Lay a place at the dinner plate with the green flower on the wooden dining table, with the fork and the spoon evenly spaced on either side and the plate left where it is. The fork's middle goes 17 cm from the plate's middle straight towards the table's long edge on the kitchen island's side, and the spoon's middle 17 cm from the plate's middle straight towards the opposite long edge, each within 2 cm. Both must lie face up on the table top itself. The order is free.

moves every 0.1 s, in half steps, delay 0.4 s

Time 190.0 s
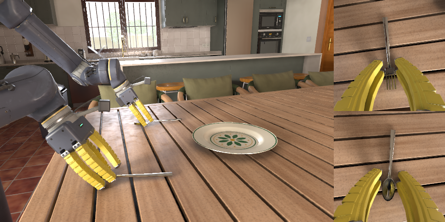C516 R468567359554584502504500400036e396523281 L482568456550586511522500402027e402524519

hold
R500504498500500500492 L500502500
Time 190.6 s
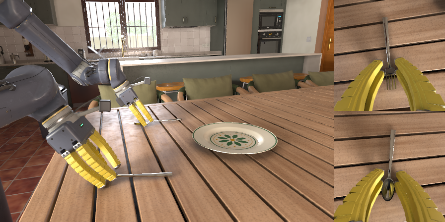C516 R468567359554584502504500400026e397523281 L482568456550586511522500402026e402524519

R536452501e525496516 L535454491
R528476502e508512519 L527478492
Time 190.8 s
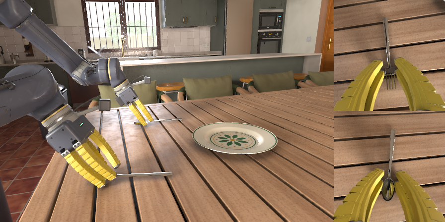C516 R468566359554584502504500400026e397523281 L482566455550586511522500402026e402524519

Re501508512
R504498500
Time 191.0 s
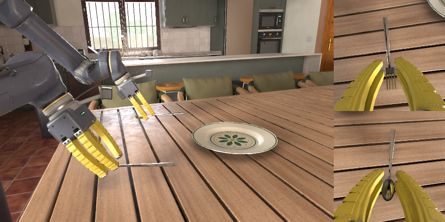C516 R472557359554584502504500400026e402519281 L485557455550586511522500402026e407521518

hold
hold
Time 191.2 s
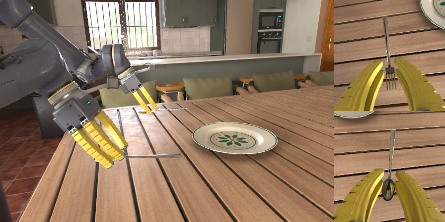C516 R475555359554584503504500400026e403519282 L488555454550586511522500402026e409520517

R506498501 L504498500
R516498501e501510514 L510498497
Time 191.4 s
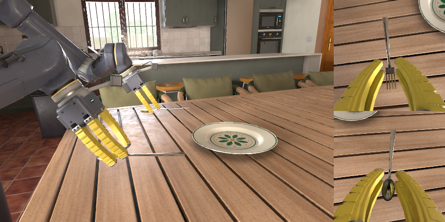C516 R476554359554584502504500400026e403520283 L489554454550586511522500402026e410520516

R534496501e498524530 L520498494
R552494500e500532544 L529496492
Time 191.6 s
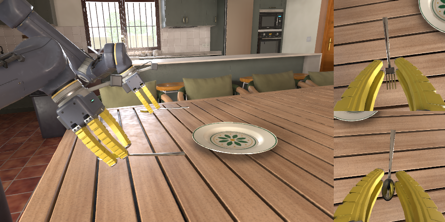C516 R476554359554584502504500400026e403520283 L489554454550586511522500402026e410520516

R570492502500498500500e507536560 L541494491
R584492501e514534571 L551494488
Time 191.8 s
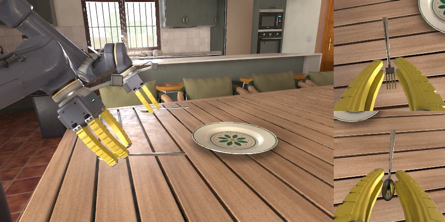C516 R477554359554584502504500400026e403520283 L489554454550586511522500402026e410520516

R591492503498496498500e521532579 L561494485500498500500
R596492502498496498500e525526584 L565496483
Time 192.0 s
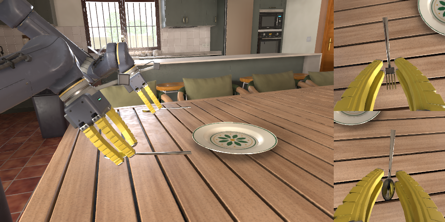C516 R481554359554584503505500400026e403522286 L492554453550586511522500402026e411520515

R598492502500494498500e531518588 L565498483
R600494502500494498500e535510587 L561500485
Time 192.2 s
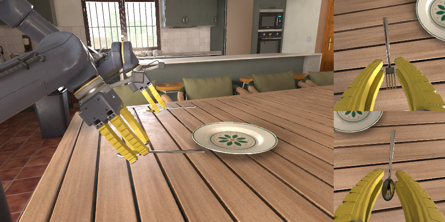C516 R489553359553585503505501400026e404526292 L497553452550586511522500402026e414519513

R598498502500492496500e539502587 L559502485500500498500
R596500502500492496500e541496587 L557504485500498498500
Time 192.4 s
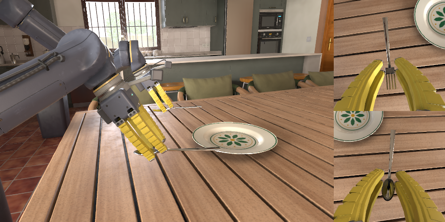C516 R498552360553585504507500400026e406529300 L503553450549586512523500403026e418517509

R591502503498492496500e543488583 L551508486
R586504501498490498500e545482579 L545510488
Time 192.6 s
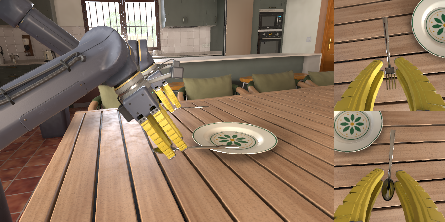C516 R509551360553585505509501400026e410531309 L510553448549586512523500403026e422516505

R578506502498490498500e544476573 L537514491
R572510502500490498500e542472567 L533516491500498498500
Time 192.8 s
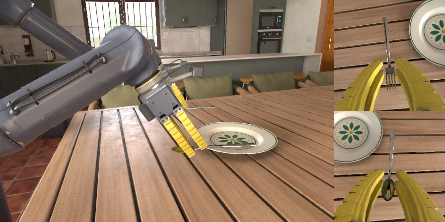C516 R519552360553585507513501401026e414531318 L516553447549586512523500403026e426514501

R564514503500492496500e537470557 L526520494
R558518501498494498500e536470549 L522524496
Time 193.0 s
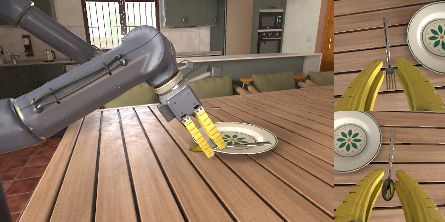C516 R529552360553584509516500401026e419530327 L521554445549586513524500403026e429513497

R546522500498496498500e530472542 L516526495
R538524501498496498500e525474534 L512528497
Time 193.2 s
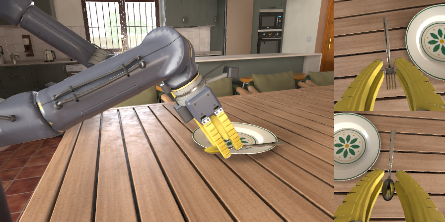C516 R537553360552585511520500402026e424527334 L525556444549586513524500403026e431511495

R528528500e517482531 L506526498
R520530500500500498500e511486531 L502524500
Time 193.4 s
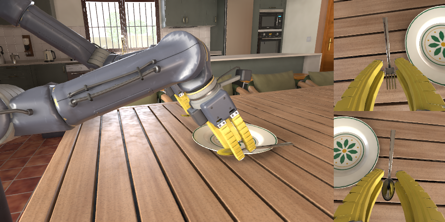C516 R543555361552584513523501403026e428524340 L528558444549586513525500403026e433511492

R512532499e506492528 L500522500
R506530500e502496522 L500518500
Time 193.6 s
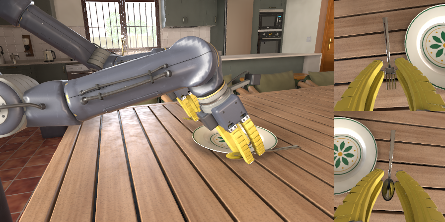C516 R549558361552584514525500403026e432519346 L530562443550586513525500403026e433511490

R502524500e499498518 L500512498
R500518500e501498516 L500508500
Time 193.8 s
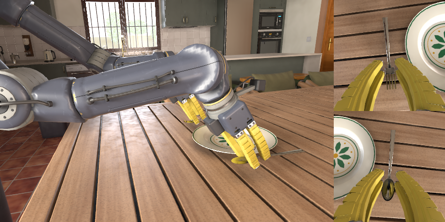C516 R550561361552584514525500403026e433518348 L530564443550586513525500403026e433511489

R500510500 L500506500
hold
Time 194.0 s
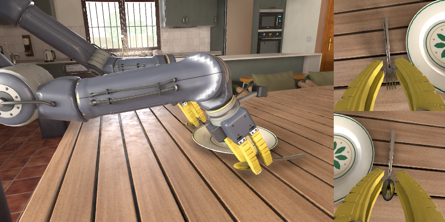C516 R551564361552584514525501403026e434517351 L530566443550586513525500403026e433512489

hold
R500500500
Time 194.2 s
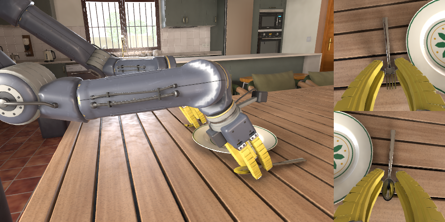C516 R552567361552584514525500403026e434517353 L530567443550586513525500403026e433512488

hold
hold
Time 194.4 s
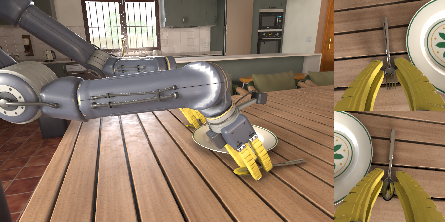C516 R552567361553584514525500403026e434517354 L530567443550586513525500403026e433512488

hold
R500500500500500500513 L500502500500500500513
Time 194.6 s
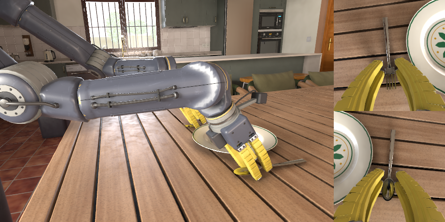C516 R552567361553584514525500403026e434517354 L530567443550586513525500403026e433512488

hold
hold
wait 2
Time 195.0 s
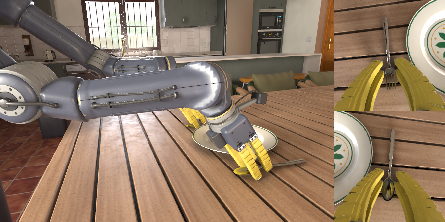C516 R552567361553584513525500403026e434517354 L530567443550586513525500403026e433512488

R500494500 L500496498500500500497
R500486500e501498510 L498484498
